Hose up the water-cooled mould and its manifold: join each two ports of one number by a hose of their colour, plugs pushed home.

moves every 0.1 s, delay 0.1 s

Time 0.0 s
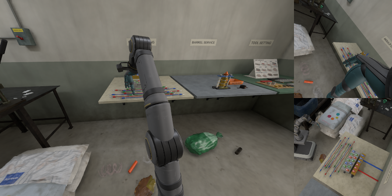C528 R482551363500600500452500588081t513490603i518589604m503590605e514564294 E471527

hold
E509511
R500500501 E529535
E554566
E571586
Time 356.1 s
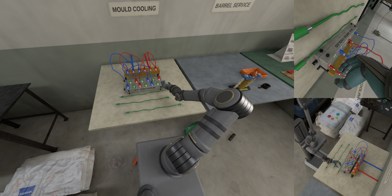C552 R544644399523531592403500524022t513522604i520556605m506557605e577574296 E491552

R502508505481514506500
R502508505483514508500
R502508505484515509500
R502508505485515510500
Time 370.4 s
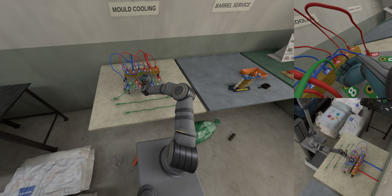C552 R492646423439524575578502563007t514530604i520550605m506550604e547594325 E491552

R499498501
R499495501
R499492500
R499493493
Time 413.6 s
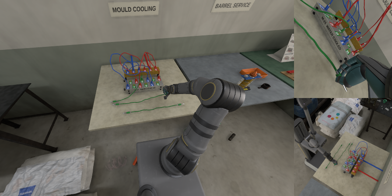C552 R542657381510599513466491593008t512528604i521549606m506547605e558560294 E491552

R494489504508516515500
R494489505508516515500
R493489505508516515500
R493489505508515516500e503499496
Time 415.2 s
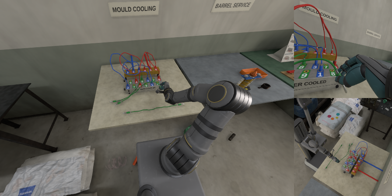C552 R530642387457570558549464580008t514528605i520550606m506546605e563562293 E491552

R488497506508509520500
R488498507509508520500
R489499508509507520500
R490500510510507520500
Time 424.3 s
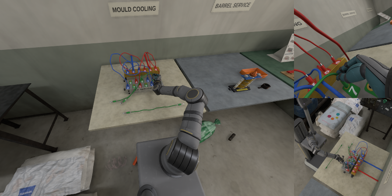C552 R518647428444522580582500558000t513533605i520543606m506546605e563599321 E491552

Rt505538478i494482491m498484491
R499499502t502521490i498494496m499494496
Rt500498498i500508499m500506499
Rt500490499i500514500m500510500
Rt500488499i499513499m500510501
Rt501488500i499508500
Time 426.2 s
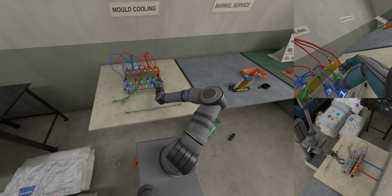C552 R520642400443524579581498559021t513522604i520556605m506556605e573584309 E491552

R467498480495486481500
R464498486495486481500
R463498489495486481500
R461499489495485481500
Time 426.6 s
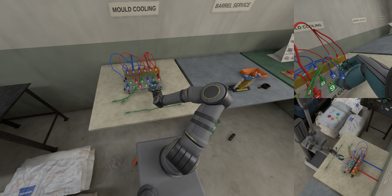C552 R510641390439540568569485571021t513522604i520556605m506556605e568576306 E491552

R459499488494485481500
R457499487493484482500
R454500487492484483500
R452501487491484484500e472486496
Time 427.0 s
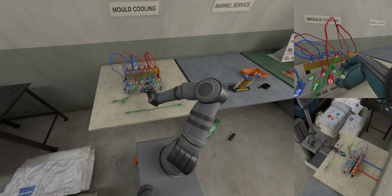C552 R496641385439558554551477583021t513522604i520556605m506556605e559569305 E491552

R450503487491484485500
R450505487491484485500
R449507488491483485500
R450508489491483485500
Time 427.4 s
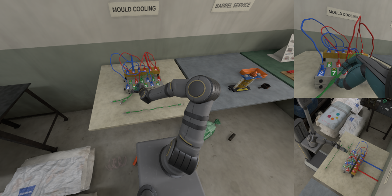C552 R480643380443574536530478593021t513522604i520556605m506556605e549564304 E491552

R450510489491483485500
R451512490492483484500e463503505
R452514491494483483500e463508507
R455517493496484482500e465513510
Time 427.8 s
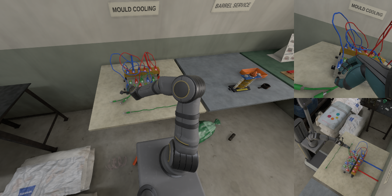C552 R463646375452586516507485599021t513522604i520556605m506556605e536564305 E491552

R457519493497485482500
R459520494498485481500
R460521494499485481500
R464520494499486482500
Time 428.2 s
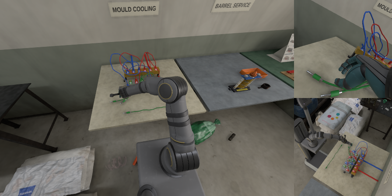C552 R448653372470595505486490599021t513522604i520556605m506556605e524569309 E491552

R469518495500488484500
R478514497500491488500
R487508499
R494504500500497497500
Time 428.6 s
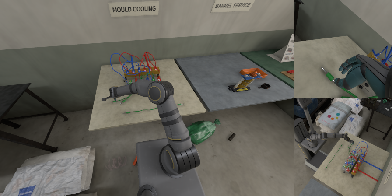C552 R438659370488599502470495595021t513522604i520556605m506556605e516578314 E491552

hold
hold
R500500501
hold
hold
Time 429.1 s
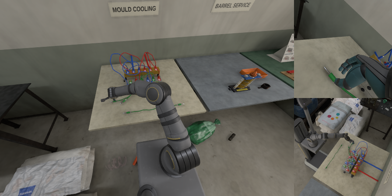C552 R436660370491600501468496595021t513522604i520556605m506556605e515580314 E491552

hold
R499513503
R497525504500500501500
R497531504
R498527503
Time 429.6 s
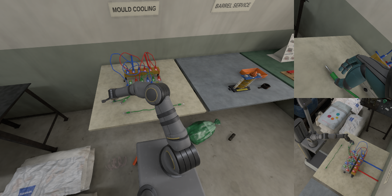C552 R436665371490600501468496595021t513522604i520556605m506556605e514581315 E491552

R499518502
hold
R500506501
hold
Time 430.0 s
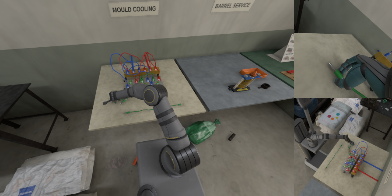C552 R435669371490599501468495595021t512522604i520556605m506556605e512585316 E491552

Rt501500501
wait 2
R500506501t501504500i500497500m500496500
hold
Rt500505500i500496500m500496500
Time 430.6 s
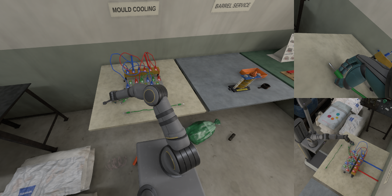C552 R435669371490599501468496595020t512523604i520556605m506556605e512585316 E491552

Ri500496500m500496500
Ri500496500m500496500
Rt501506500i500496500m500496500
Ri500496500m500495500
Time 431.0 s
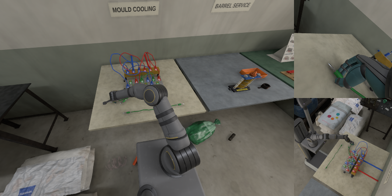C552 R435669371490599501468496595014t512524605i520551605m506551605e512585316 E491552

Rt501507499m500495500
Rt501504499i501500500m500499500
Rt502513496i499496498m499497498
Rt503522493i498492497m499493496
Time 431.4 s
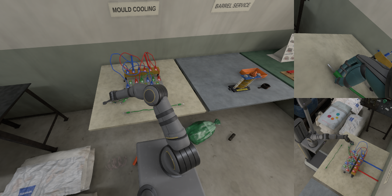C552 R435669371490599501468496595011t512524605i520549605m506547606e512585316 E491552

Rt503529488i498489495m499490494
Rt503527490
hold
Rm499489495
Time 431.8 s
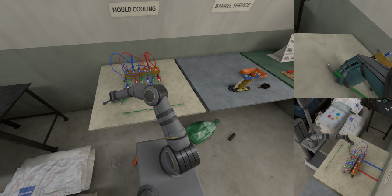C552 R435669371490599501468496595008t512527604i520548605m506547605e512585316 E491552

hold
R502501502m498489494
R504493502
R506481503
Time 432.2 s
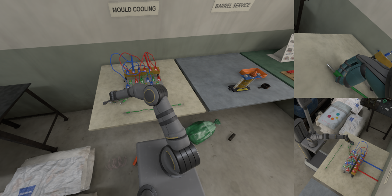C552 R435669371490599501468496595008t512527605i521548605m506548605e512585316 E491552

R508467502
R508467503
R505478501
hold
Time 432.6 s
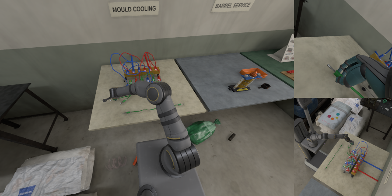C552 R438661371490599502468495595008t512527605i521548605m504548605e515580315 E491552

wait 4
R500501502
hold
hold
Ri497488496m501488494
R500501501
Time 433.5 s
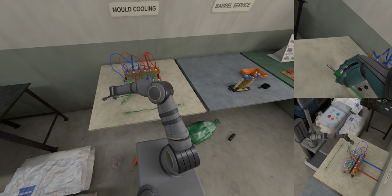C552 R439658372490599501468495595008t512527605i521548605m504548605e516578314 E491552

hold
hold
Ri497489495m497489494
hold
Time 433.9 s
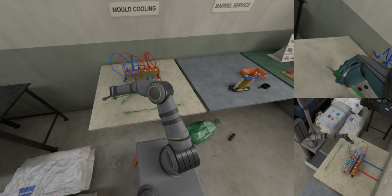C552 R439659372490599501468495595008t512527605i520547605m508548605e517578314 E491552

R501500501501499499500
R506498499504496496500
R511495497508491493500
R515493495512487490500
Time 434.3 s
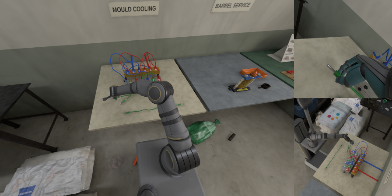C552 R439658371491600503466494594008t512527605i519548605m506548605e517578314 E491552

R517492494514485489500
R518492493514485488500
R518492493514485488500
R519493493514485488500
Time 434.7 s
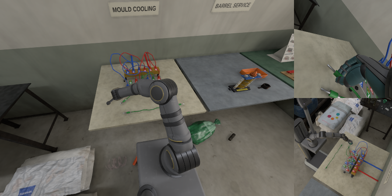C552 R445656370502598518451486586008t512527605i519548605m506548605e518571309 E491552

R520493493514485488500
R520492493514485489500
R520492493514485489500
R521491493515485489500
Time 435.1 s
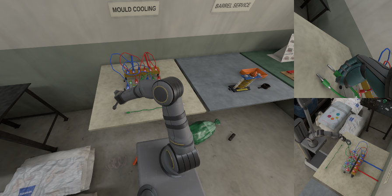C552 R452653368510593535434480572008t512527605i519548605m506548605e521565304 E491552

R522492493515485489500
R523491493515484489500
R524491493515484490500
R526491493515484490500
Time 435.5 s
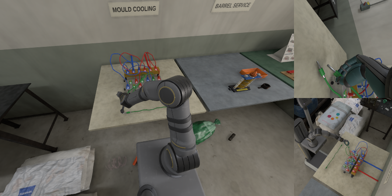C552 R460649365514583553419478555008t512527605i519548605m506548605e525561299 E491552

R527490493515485491500
R529490494516485491500
R531489494516485491500
R535489496517485491500
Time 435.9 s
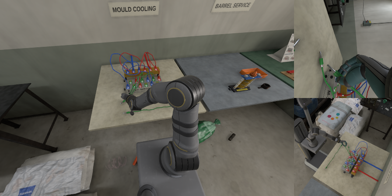C552 R469645363511570570409479535008t512527605i519548605m506548605e531556293 E491552

R539487497517485492500
R545485500518486492500
R551483503519488492500
R557483509519492493500
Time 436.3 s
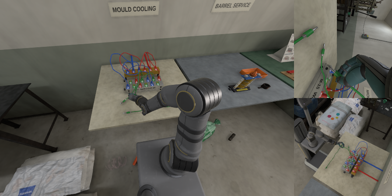C552 R482640362503553584402484514008t512527605i519548605m506548605e536553287 E491552

R560482515518495493500
R560483523516499494500
R559484530515503494500
R557486535514505493500e519505510
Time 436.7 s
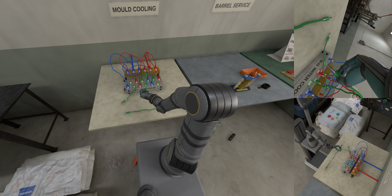C552 R502633367500534594401490504008t512527605i519548605m506548605e540552282 E491552

R555488539513506491500e521507513
R551492544511506491500
R545500549509506491500
R532513554506505493500
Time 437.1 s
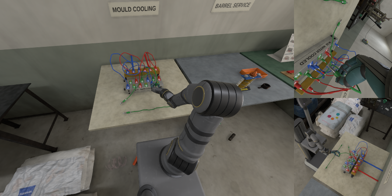C552 R522628380508518598400498509008t512527605i519548605m506548605e547554287 E491552

R519525557504503496500
R504532558
R494535556
R487530548
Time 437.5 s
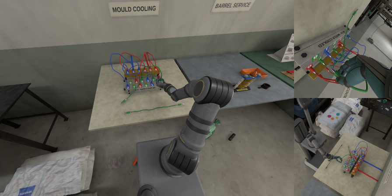C552 R531634398513511598401503513008t512527605i519548605m506548605e555564301 E491552

R486523537
R489513523
R493507512
hold
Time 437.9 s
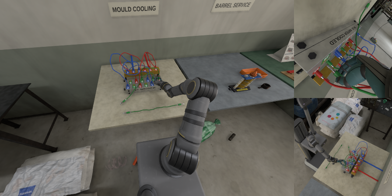C552 R527643412513511598401503513008t512527605i519548605m506548605e555575312 E491552

hold
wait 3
R499500500
R499499500
hold
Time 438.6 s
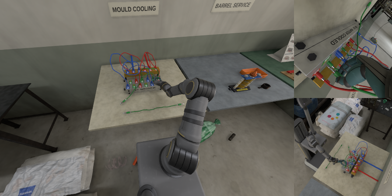C552 R527643413513511598401503513008t512527605i519548605m506548605e555575313 E491552

hold
hold
R498502501499500501500
R498504501498500502500
R498505501498500502500
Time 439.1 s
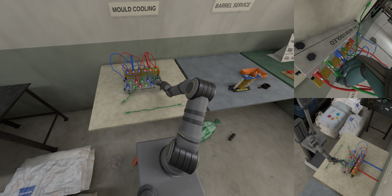C552 R526643413513512598401503513008t512527605i519548605m506548605e555575313 E491552

R499505501
R499505501t503524490i499489496m498488494
R499506501
R499506501
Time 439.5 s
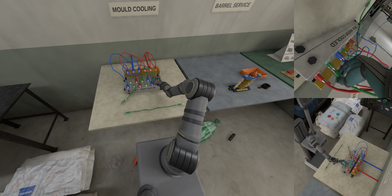C552 R526645413513513598401501513008t512527605i519548605m505548605e555576314 E491552

R499506501
R499504501
Rt503521492i497491496m502490494
Rt502517494i498492496m503491495
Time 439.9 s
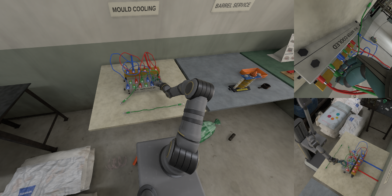C552 R526647413513514598401501513008t512527605i521548605m502547605e555577314 E491552

Rt501517494
Ri498492497
Rm499492496
R500501501t501522492i497491497m498490495
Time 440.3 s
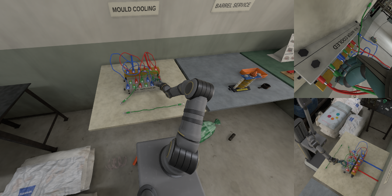C552 R526647413513513598401501513008t513527605i521548605m506548605e555577314 E491552

R500505501t502529487i497487494m498487493
R500509501m499486492
R499512501t502530487i498485494m501485492
R499513501
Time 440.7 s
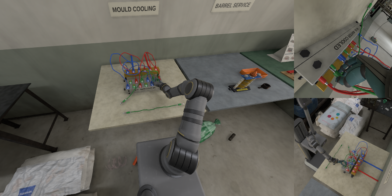C552 R526648413513513598401501513007t512528605i519548605m502547604e555578315 E491552

Rt504533483i498484493m498484491
R501510501t506537480i496483492m499482490
R501506500499501500500t507540476i494482490m499480487
Ri492483491m499481488
